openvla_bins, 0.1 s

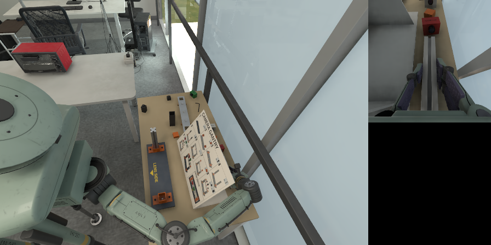R 246 274 972, -16 -7 98, 98 -12 16, 29. Base. Camera 939, 4 -65 -76

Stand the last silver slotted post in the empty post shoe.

128 120 119 128 129 125 44 128 128 128
